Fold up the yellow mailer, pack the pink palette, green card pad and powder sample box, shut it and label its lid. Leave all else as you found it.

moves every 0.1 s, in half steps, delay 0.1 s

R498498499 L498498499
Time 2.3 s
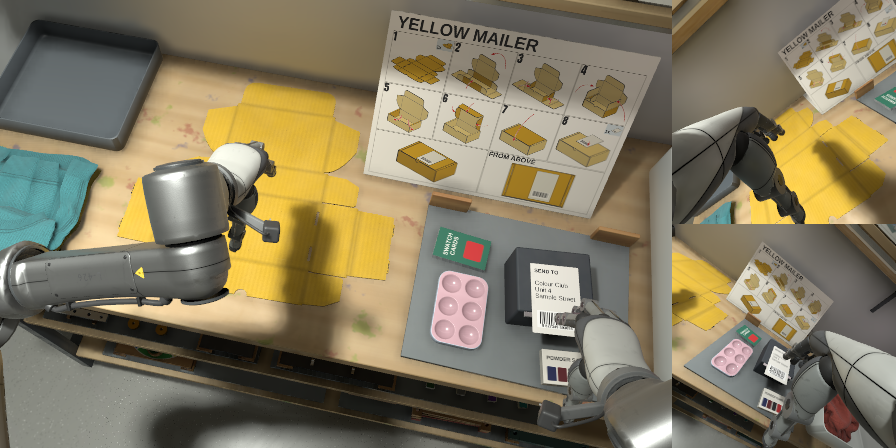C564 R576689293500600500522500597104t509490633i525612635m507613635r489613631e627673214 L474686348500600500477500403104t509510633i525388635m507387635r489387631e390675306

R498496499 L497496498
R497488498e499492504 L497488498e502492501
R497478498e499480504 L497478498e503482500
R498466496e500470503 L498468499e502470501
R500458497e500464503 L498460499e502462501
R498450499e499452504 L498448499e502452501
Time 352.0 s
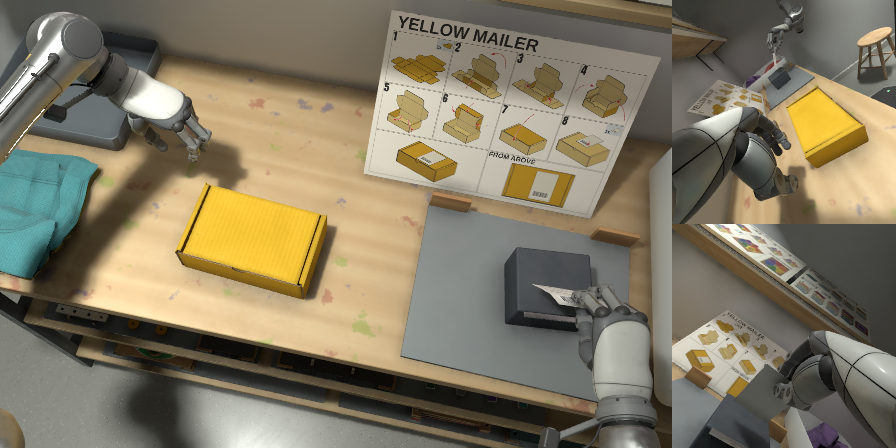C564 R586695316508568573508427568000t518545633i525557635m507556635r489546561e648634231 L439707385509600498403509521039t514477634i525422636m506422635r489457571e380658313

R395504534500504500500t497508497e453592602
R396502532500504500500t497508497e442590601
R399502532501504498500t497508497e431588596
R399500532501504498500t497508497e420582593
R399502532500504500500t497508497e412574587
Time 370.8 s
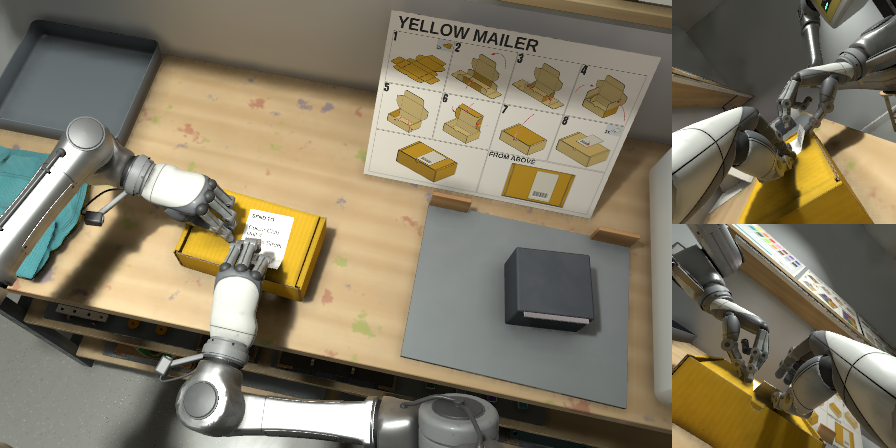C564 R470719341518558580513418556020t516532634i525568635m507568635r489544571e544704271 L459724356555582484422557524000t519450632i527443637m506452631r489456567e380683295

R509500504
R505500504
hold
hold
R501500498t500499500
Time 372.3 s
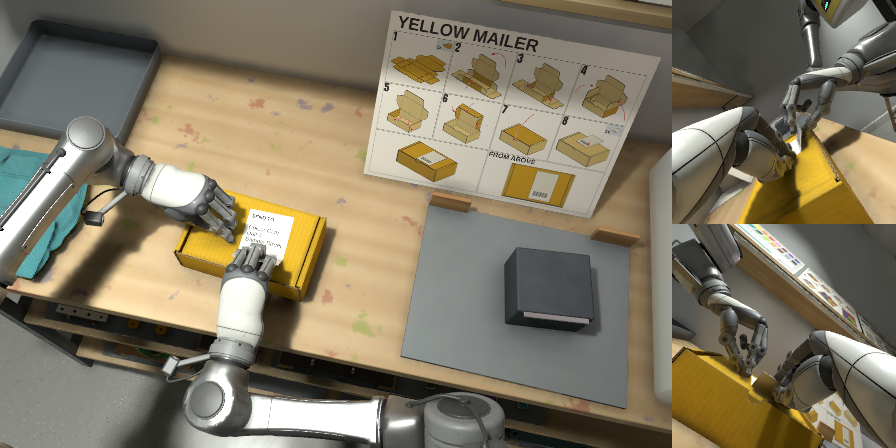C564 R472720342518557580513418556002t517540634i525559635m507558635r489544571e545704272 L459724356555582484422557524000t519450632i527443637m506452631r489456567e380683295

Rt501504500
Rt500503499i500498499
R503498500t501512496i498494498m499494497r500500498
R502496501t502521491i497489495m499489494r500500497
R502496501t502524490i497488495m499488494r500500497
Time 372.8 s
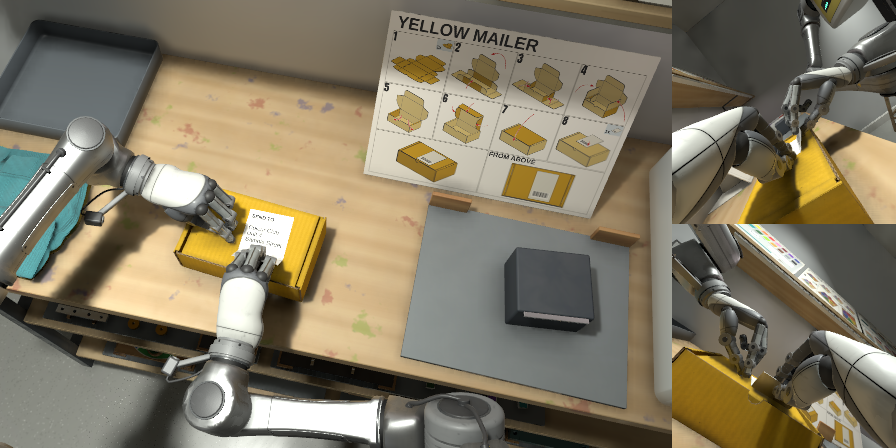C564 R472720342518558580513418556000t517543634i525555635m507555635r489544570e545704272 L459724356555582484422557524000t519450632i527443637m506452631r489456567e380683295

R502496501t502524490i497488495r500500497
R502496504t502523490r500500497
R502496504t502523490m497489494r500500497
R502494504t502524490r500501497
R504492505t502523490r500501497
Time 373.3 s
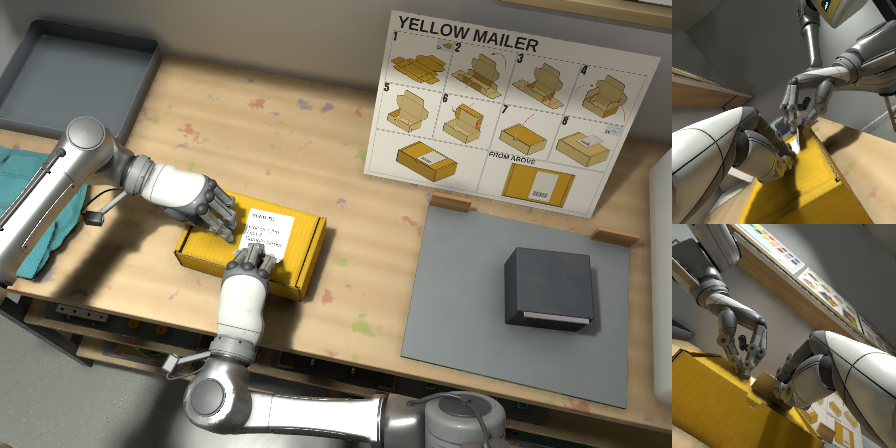C564 R472720342518558580513418556000t517543634i525554635m508555635r489544565e545704272 L459724356555582484422557524000t519450632i527443637m506452631r489456567e380683295

R502492507t502523490r500501497
R504492508t502524490
R502490507t502524490r500501498
R504492508t502523490
R504492505t502523490r500502499 Lt499499500
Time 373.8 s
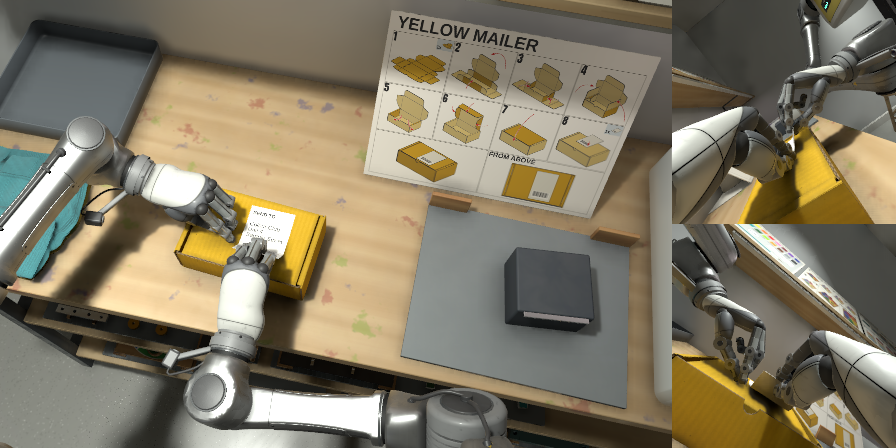C564 R472718344518558580513418556000t517544634i525555635m507554635r489545561e546703273 L459724356555582484422557524000t519450632i527443637m506452631r489456567e380683295

R503492502t502523490 Lt499499500
R503490502t502523490 Lt499500500
R502490504t501523490 Lt499500500
R502492504t501523490 Lt499500500
R502492504t501523490 Lt499500500
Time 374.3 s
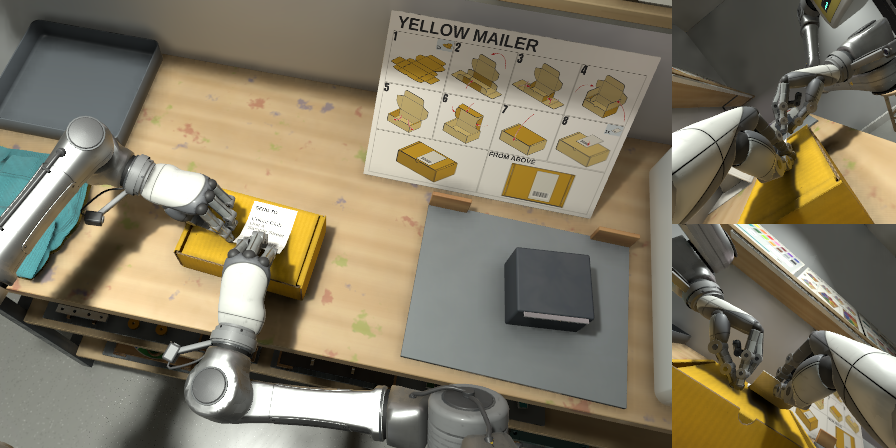C564 R472716346518558580513418556000t517544634i525555635m507554635r489547560e546702274 L459724356555582484422557524000t519450632i527443637m506452631r489456567e380683295

R502490504t501522490 Lt499500500
R502490504t501522490 Lt499500500
R503492502t501522490 Lt499500500
R505492504t501523491 Lt499500500
R503494502t501523491 Lt499500500
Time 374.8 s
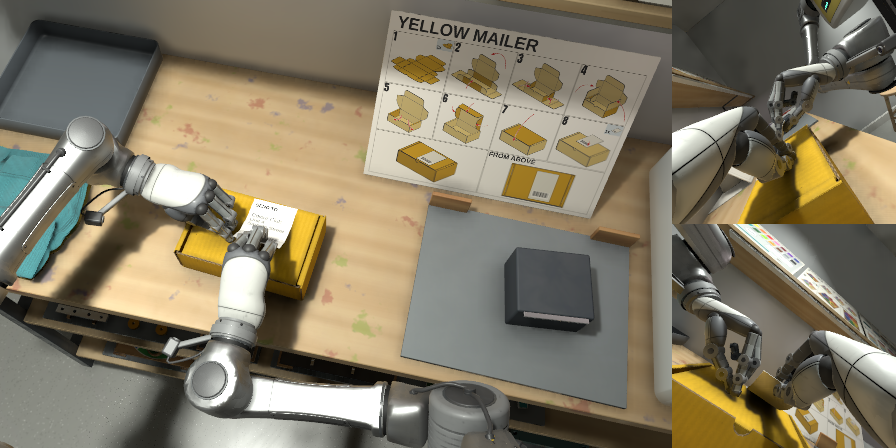C564 R473714347518558580513418556000t517543634i525555635m507554635r489547560e546702275 L459724356555582484422557524000t519450632i527443637m506452631r489456567e380683295

Rt501523491 Lt499500500
Rt501523490 Lt499500500
Rt500523490 Lt499500500
Rt500523490 Lt499500500
Rt500522490 Lt499500500
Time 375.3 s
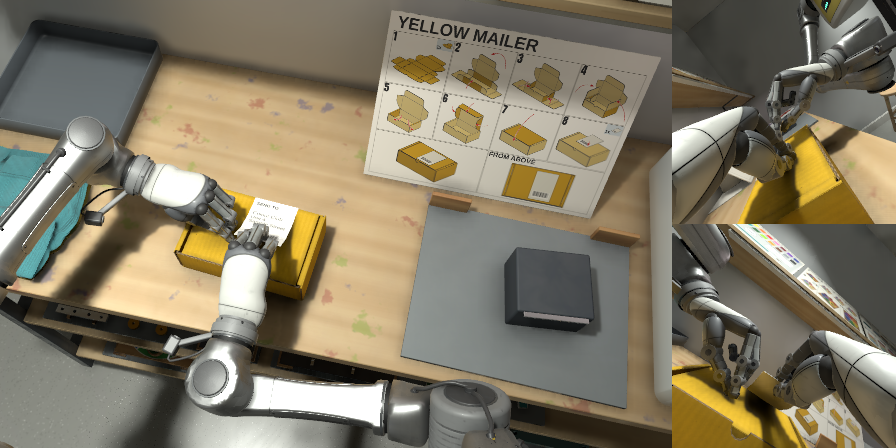C564 R473714347518558580513418556000t517544634i525555635m507554635r489547560e546702275 L459724356555582484422557524000t519450632i527443637m506452631r489456567e380683295

R501502496t500522490 L502498497t499502501i498506498m500495503
R498510489t500522490 L502482497t497512502i500495500m501485504r500501502
R496516485t500523490 L503468500501500506500t496522502i501485500m501480503r500501504
R498516483t500523490 L501462506503500512500t496524502i500481500m501476503
R499516484t500522490 L503464512506500519500i499484499m500482501e489464524
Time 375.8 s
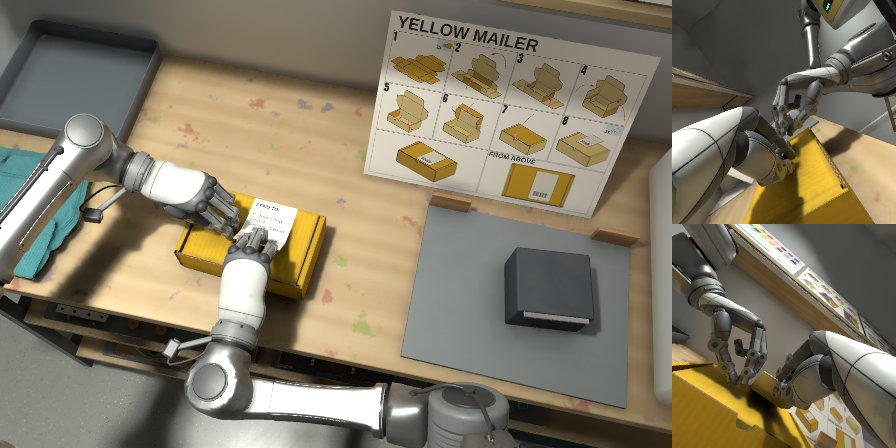C564 R472716346518557580513418556000t517543634i525555635m507554635r489547560e546703274 L459721356554583484421556524006t517461634i527438637m507440634r489457569e379682295

R500518487t500522490 L504470521510500527500t499507500e490456533
R499514492t500522490 L508472523510500533500
Rt500522490 L510474523511498536500
Rt499522490 L516476519511498536500
Rt499522490 L524480515512500534500
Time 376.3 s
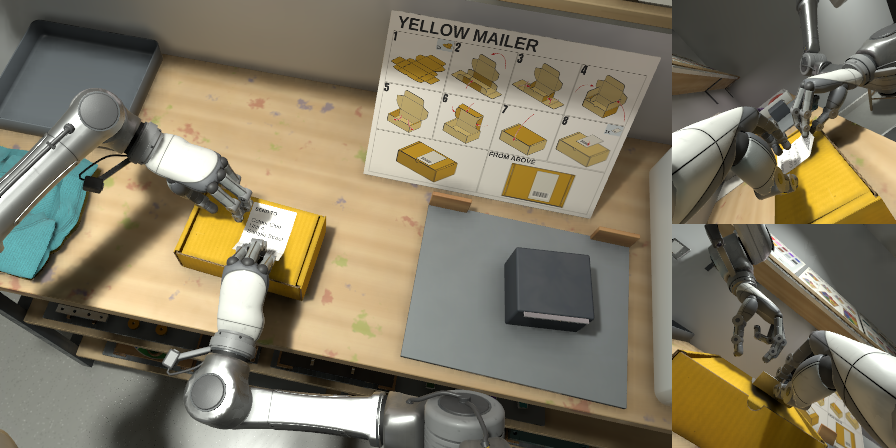C564 R472720344518557580513418556000t517543634i525555635m507554635r489547560e545704272 L459714363529595491408530526038t514476634i526422636m507422635r489457571e377669305

Rt499523490 L532484511510500533500
Rt499523490 L538486509511500536500
Rt499522490 L532490504510500527500
Rt499522490 L518492499505500514500
Rt499522490
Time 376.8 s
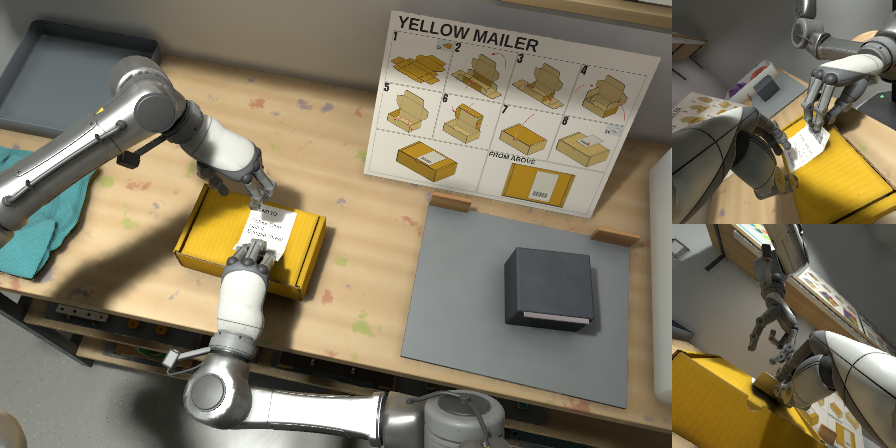C564 R472719344518558580513418556000t517543633i525555635m507554635r489547560e545704272 L466711366502600499404502528038t514476634i526422636m507422635r489457571e383664313

Rt499522490m499490494 L500498497
Rt499523490
Rt499523491
Rt498523491
R502498497t498523491
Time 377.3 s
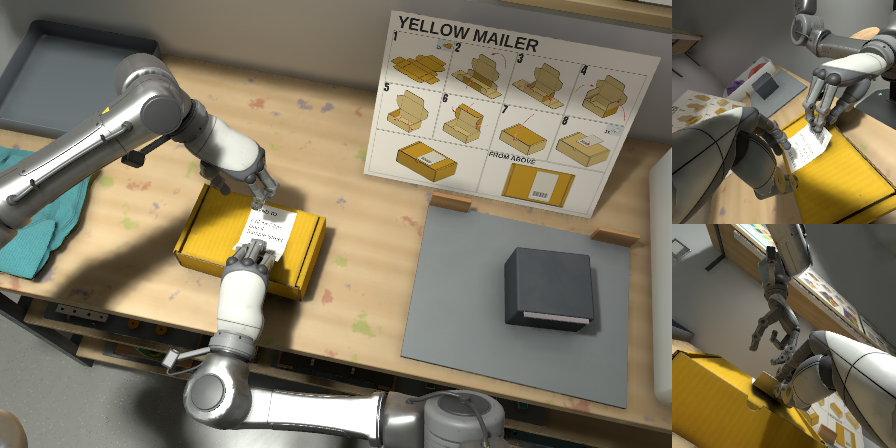C564 R472719344518558580513418556000t517543634i525555635m506554635r489547560e545704272 L465711366501600499404501528038t514476634i526422636m507422635r489457571e383664313

Rt498523490
R502498497t498523490
Rt498523490
Rt498522490
Rt498522490 L506500495
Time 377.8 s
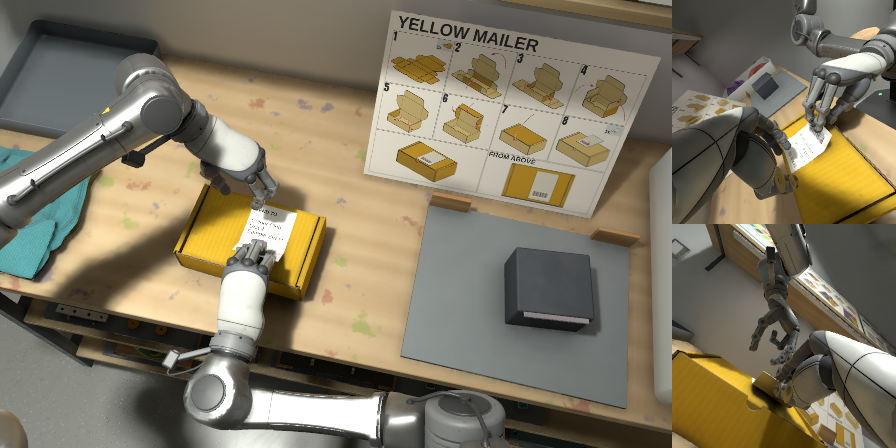C564 R472719344518558580513418556000t517543634i525555635m506554635r489547560e545704272 L465711366501600499404501528038t514476634i526422636m507422635r489457571e383664313

R501498498t498522490 L526514485
R500498500t498522490e495492506 L548530476
R498498499t498522490e494492508 L551540476
R498498499t497523490 L540542480
R498498499t497523490m499491495 L521536488
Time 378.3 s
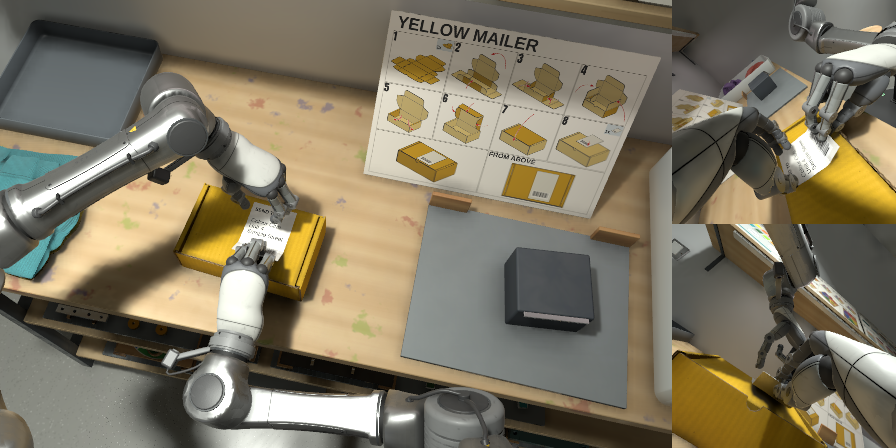C564 R472719344518557580513418556000t517543634i525554635m506554635r489547560e545703273 L474718362501600499404501528038t514476634i526422636m507422635r489457571e387668313

Rt497522490 L508528493
Rt497522490 L501522496
Rt497522491 L502518497
Rt497522491 L502516497
Rt497522491
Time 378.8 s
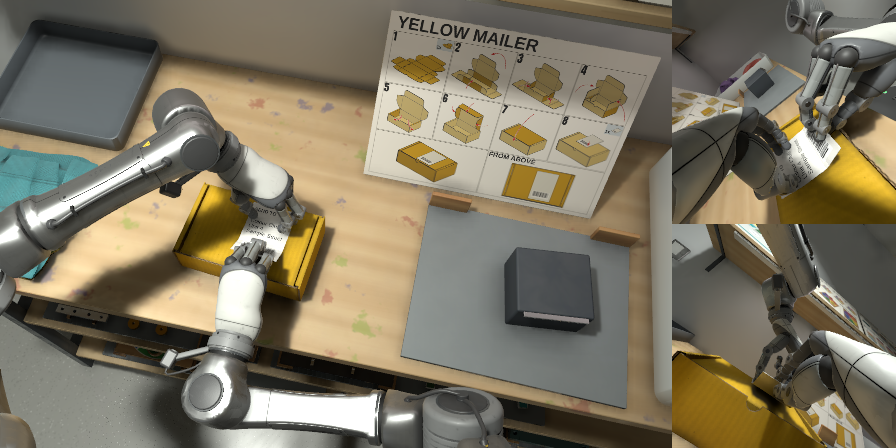C564 R471719344518557580513418556000t517543634i525554635m505554635r489547560e544703273 L476723361501600500404501528038t514477634i525422635m507422635r489457571e389672312

Rt497523490
Rt496523490
Rt497517493i498491496m500493496
Rt499506498i499497499m500497499
Rt500499500i500501500m500501500
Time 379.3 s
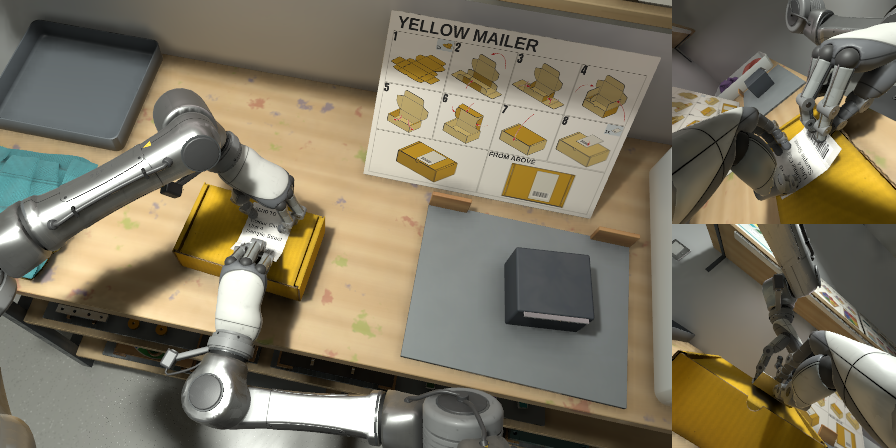C564 R471719344518557580513418556000t517543634i525554635m505554635r489547560e544703273 L476723361501600500404501528039t514477634i525423635m507422635r489457571e389672313

Li500499500
Rt500499500i500501500m500501500
Ri500501500m500501500
Rt500497500i500503500m500503500 Lt500499500i500499501
Rt499493500i500509500m500509500r500498503
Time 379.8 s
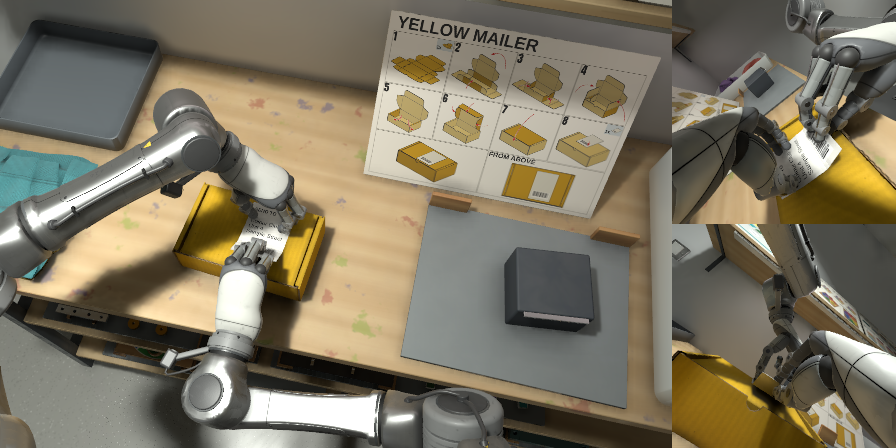C564 R471719344518557580513418556000t517541634i525556635m505556635r489547560e544703273 L476723361501600500404501528039t514477634i526422635m507422635r489457571e389672313

Rt498488500i500512500m501512500r500497507 Li500498501m499499501
Rt498486499i500511500m501511500r500497507
Rt498489499r500499506
Rt499492500i501503500m501503501r500500504
Rr500500503 Li501498500m500500501
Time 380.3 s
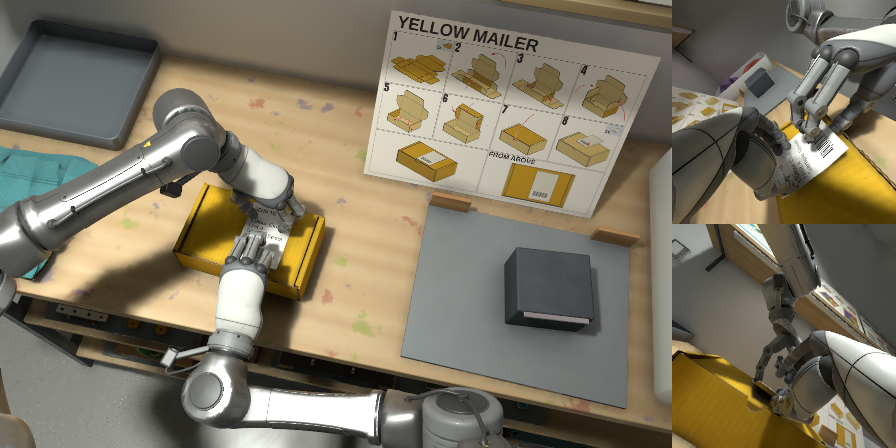C564 R471719344518557580513418556028t515526633i525570635m506570635r489544569e544703273 L476723361501600499404501528038t514477634i525422636m506422635r489457571e389672312

hold
Rt500499501 Lt500499501m501500501
R502498497t500500501
Rt500501500
Rt500502500
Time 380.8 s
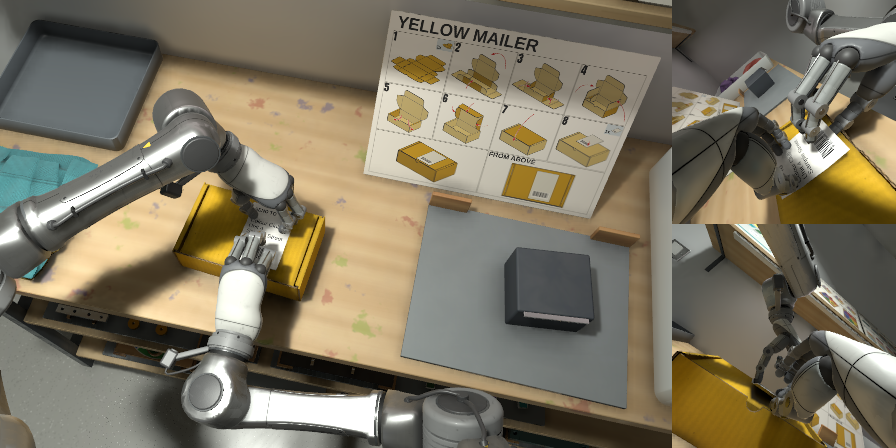C564 R471719344518557580513418556030t514525634i526571635m507571636r489544571e544703273 L476723361501600500404501527039t514477634i526421636m507422636r489457571e389672312

R503498500 Lm500499500
Rt500502500
hold
Rt500501500 Li499500500
Rt500501500 Li499501500
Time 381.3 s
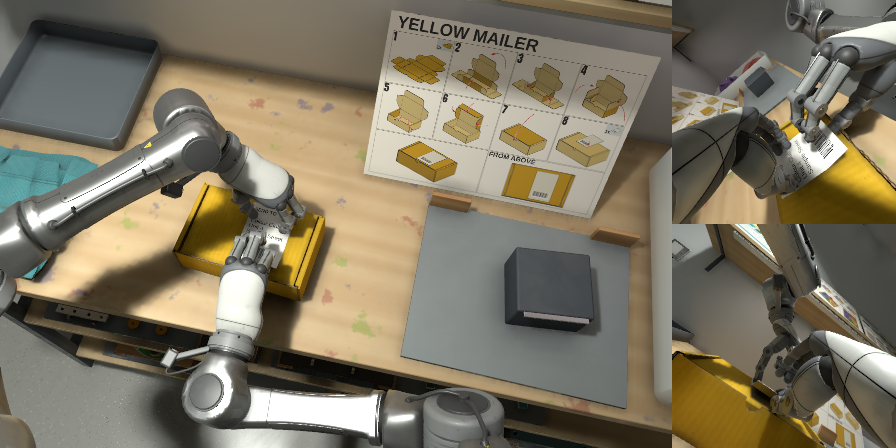C564 R471719344518557580513418556027t515527634i526571635m507571636r489544571e544703273 L476723361500600500404500527039t514476634i526421636m507422635r489457571e389672313

Rt500501500 L500516497500502497500
Rt500501500
Li500501500
Rt500501500 Lt500500499m501499501
Li500502500
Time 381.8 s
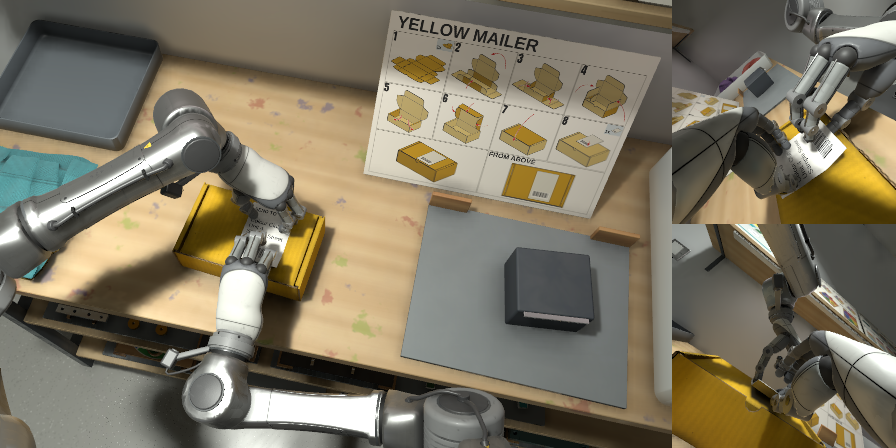C564 R471719344518557580513418556026t515528634i526571635m507571636r489544571e544703273 L476723361500600500404500528039t514476634i525421636m507422635r489457571e389672312

R500500500
hold
L500514497
Lt500500501m500500501
Lt500496500i500503499m500502500r500500499
Lt500492499i500505499m500504499r500500497
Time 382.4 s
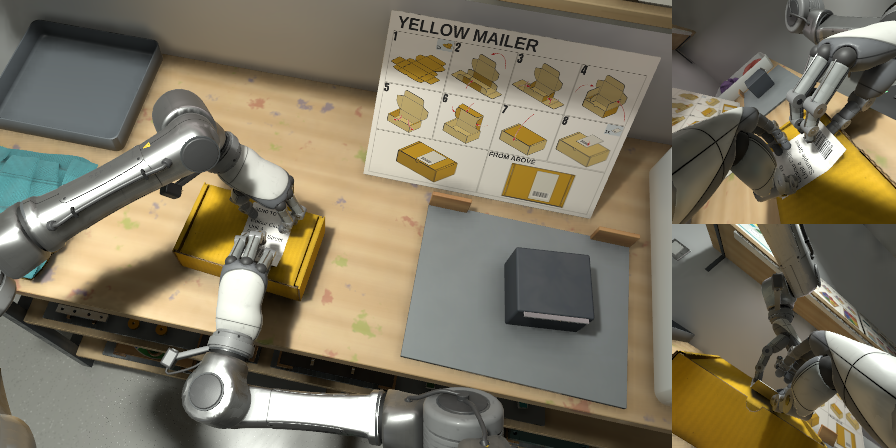C564 R471719344518557580513418556026t515529634i526571635m507571636r489544571e544703273 L476723361501600500404501528039t514477633i525422636m507422635r489457571e389672312

R500498497 Lt500491499
R499498494 Lt500492499r500500497
R499498492 Lt500495500i500499500m499500500r500500497
R499496492 Lt500497500m500498500r500500497
R498496489 Lt500498500i500498500r500499497
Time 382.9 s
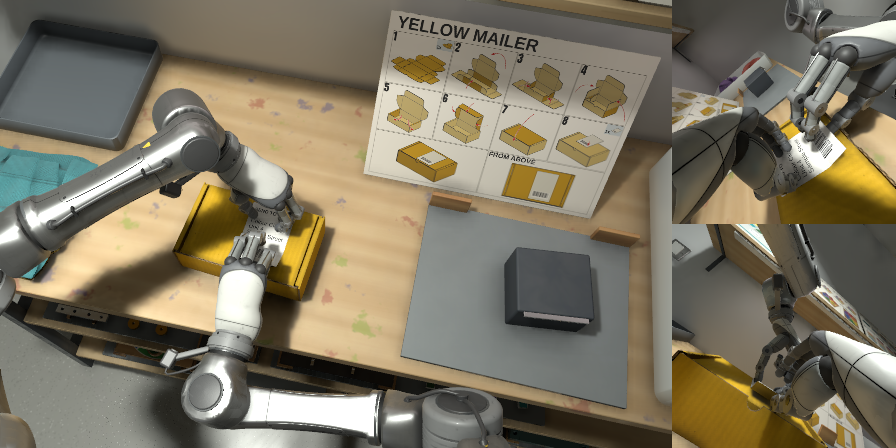C564 R471719344518557580513418556027t515528635i526571635m507571636r489544571e544703273 L475723362500600500404500528033t514475633i525426635m507426634r489456566e389672312

R497496488 Lt500499501m500498501r500499499
R498496486t500502499 Lt500500501i500498501m500498501r500499501
R496494485 Li500498501r500500502
R496494482t500502499 Lt500501500r500501503
R494492481
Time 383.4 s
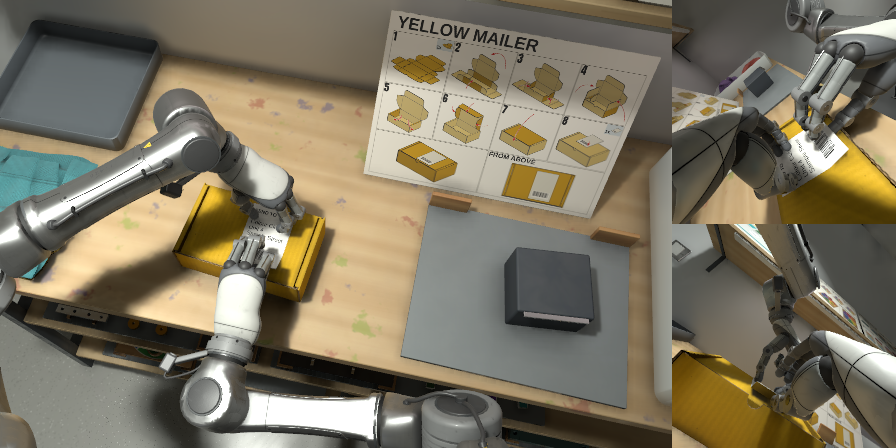C564 R471719342518557580513418556026t515528634i526571635m507571636r489544571e544704272 L476723361500600500404500528034t515474634i526424635m507424634r489455566e389672312

R494492481 Lr500500502
R494492481
Lr500500501
R500498493
Li500498500r500500501
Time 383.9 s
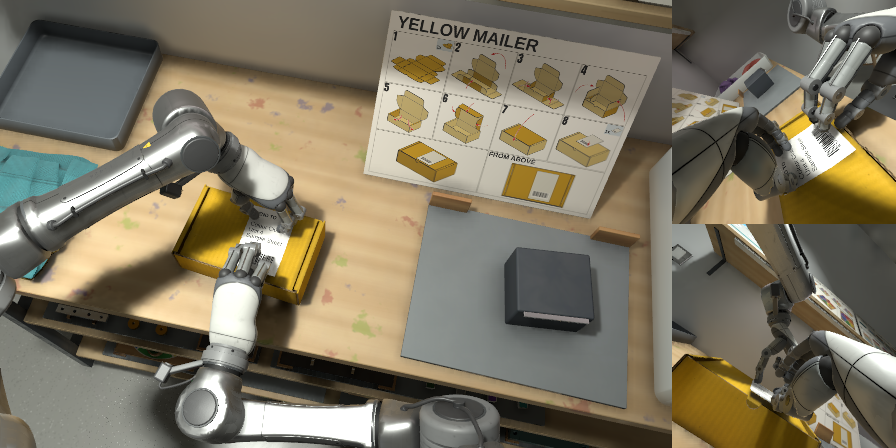C564 R469718339518557580513418556025t515530634i526571635m507571636r489544571e543704271 L476723361501600500404501528034t515474633i525424635m507424634r489456569e389672312

Rt500501500 Lm500498501
hold
R499494484t499496500i500504500m500505499
R497486460t499492500i500508500m500508499
R509478442497496500500t498490500i500511500m500511500 L500504497i500499500m500499501
R534470438490490500500t498489500i500511500m500511500 L500486497
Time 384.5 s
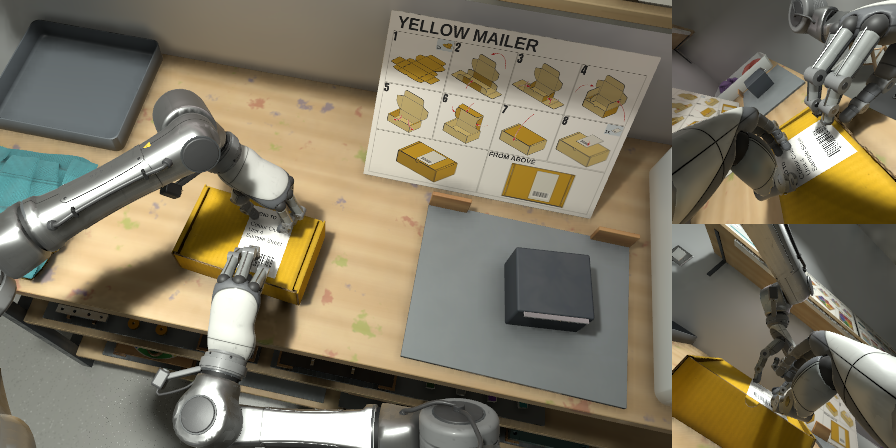C564 R469717333518558580513418556036t514525634i526577635m507577635r489544571e545706268 L476723361501600500404501528034t515474633i525423635m507424634r489456570e389672312

R560462440483484500500t498489500i500511500m500511500e584520471 L500478483t500501500r500500499
R576454442480480500500t498489500i500510500m500510500e602514471 L503480460500500503500t500502500m500499500r500501502
R584452441479478502500t498489500i500510500m500510500e610502477 L502494451500502503500t500502501
R570462453483482500500i500507500m500507500e588494489 L500504470r500500502
R538480476e546494495
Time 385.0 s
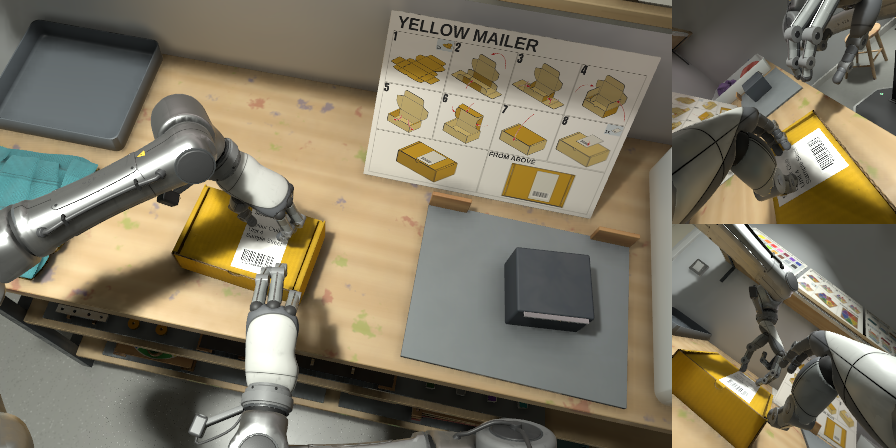C564 R485707318504571571503429571070t512508634i526594635m507594635r489544571e569708263 L476720355500600500404500529038t514477634i525422635m507422635r489457571e385671310

hold
hold
L500500497
hold
R504498495
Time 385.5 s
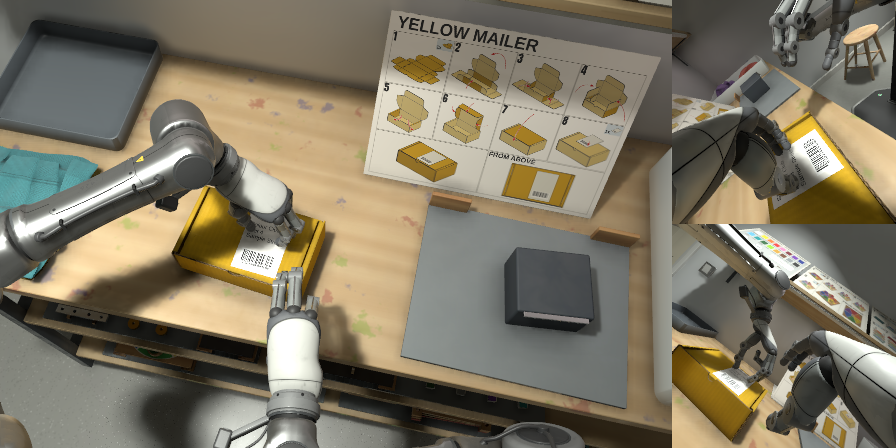C564 R488706317504572569501431572075t511505634i526596635m507596635r489544571e570708263 L475721355500600500404500529039t514477634i525422635m507422635r489456572e385672310

R521488486494494501500 L502508497
R542476471489488502500 L499524494
R560468460484484501500e573484490 L499524494
R562466457484484501500e576480492
R568464456482482501500e584474488 L499502494t500499500
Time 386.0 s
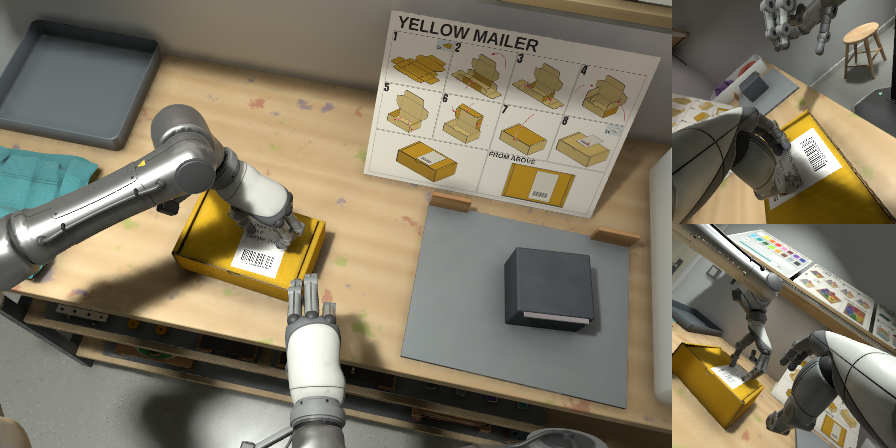C564 R496701310497578563495437577075t511505634i526596635m507596635r489544571e584705260 L475723354500600501404500529039t514478634i525422635m507422635r489456572e386672309

R568464456480482500500e585470484 L498484493m500499501
R548474469486488499500 L498478493
R519488484 L499482494
hold
hold
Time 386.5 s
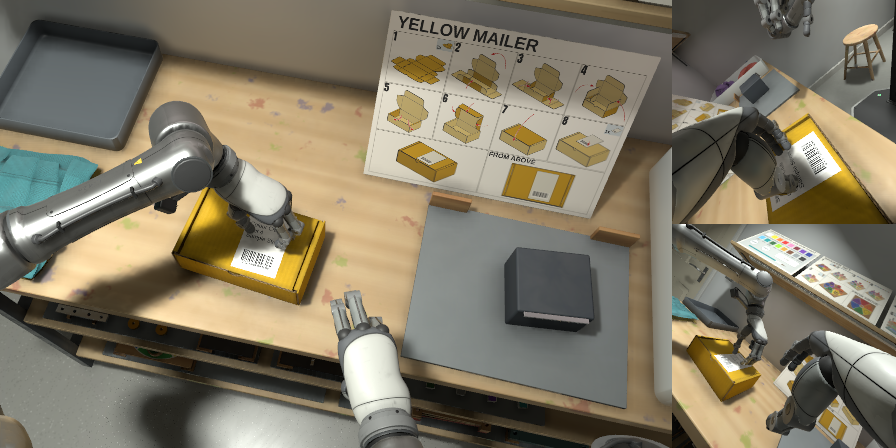C564 R507695303491584553486446583075t511505634i526596635m507596635r489544571e595701258 L475720353500600500404500529038t514477634i525422635m507422636r489456572e384671309

hold
hold
hold
Re509482524
Re513468542
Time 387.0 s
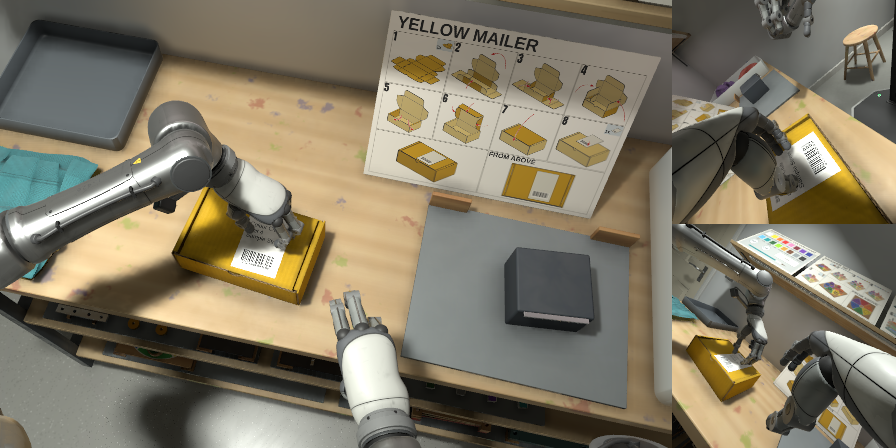C564 R507696303492584553486446583075t511505634i526596635m507596635r489544571e595701258 L475720354500600500404500529038t514477634i525422635m507422636r489456572e384671309

R501498498e512466547 L501498496
R506496495500498500500e516480519 L496498479
R509494492498496499500e516494495 L489498464
R507494490e513500490 L490506467
L496516482
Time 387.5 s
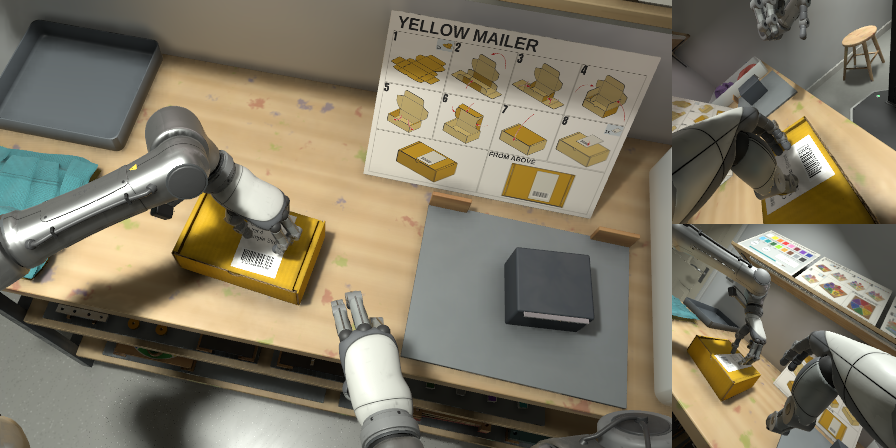C564 R508695303491584553485446583075t511505634i526596635m507596635r489544571e598696264 L474720350500600500404500529038t514477634i525422635m507422636r489456572e382671307

L500524493
L501524498
L500514497
L500512497
L499496494
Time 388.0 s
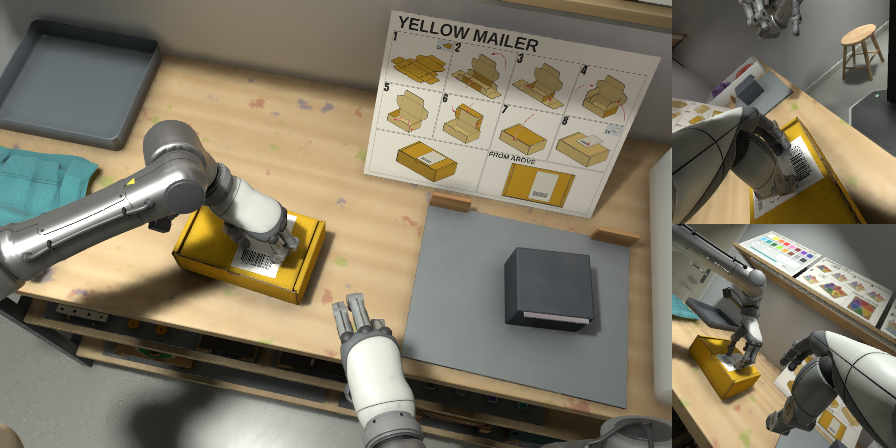C564 R508695302491584553485446583075t511505634i526596635m507596635r489544571e598696263 L473723348500600501404500529038t514477634i525422635m507422635r489456572e381673305

L497480490
L493476480
L490484467
L493504470
L498516483
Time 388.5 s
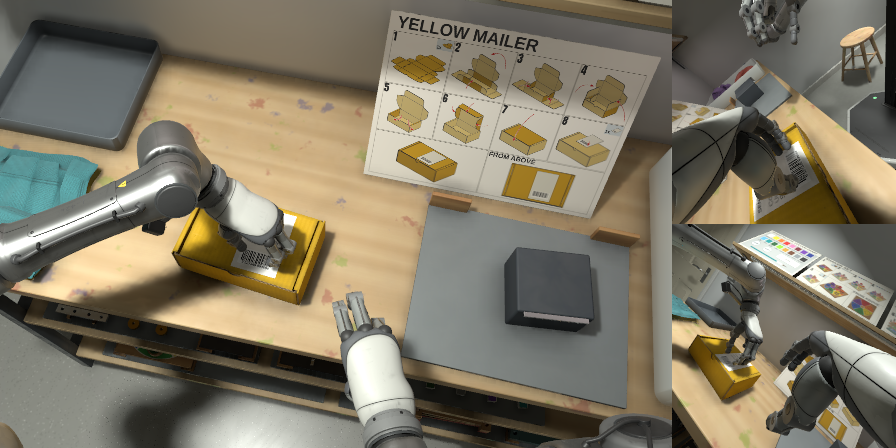C564 R508695302491585553485447583075t511505634i526596635m507596635r489544571e598696264 L472720344500600500404500529038t514476634i525422635m507422636r489456572e378671303

L499524494
L500522497
L502514497
hold
L500512497
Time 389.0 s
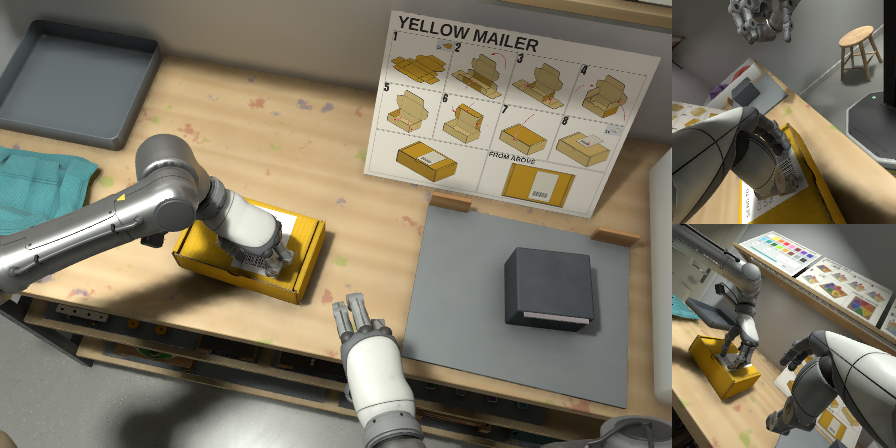C564 R508695302491584553485446583075t511505634i526596635m507596635r489544571e598696263 L472724342500600501404500529038t514477634i525422635m507423635r489456572e378673302

hold
hold
Lm500498501
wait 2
L498490499t499503500i500495500m501493501
L497466498t499508500i500492500m501488501
L492448501t498511500i500490501m500487501
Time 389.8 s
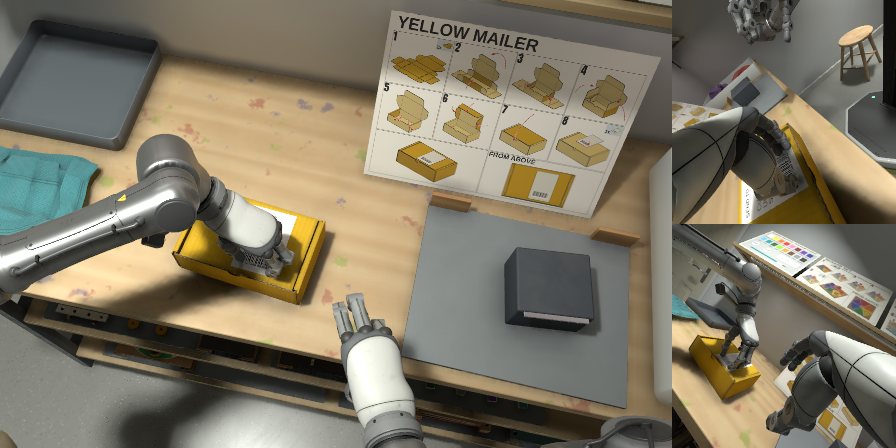C564 R508695302491585553485447583075t511505634i526596635m507596635r489544571e598696264 L471722342500600500404500529044t514479634i525419635m507418635r489456572e377671303

L480444503501498498500t498511500i500490500m500491500
L452452511500494497500t498510500i500489500m499492500
L422460521498492493500
L407464528498492493500
L404464528498492493500
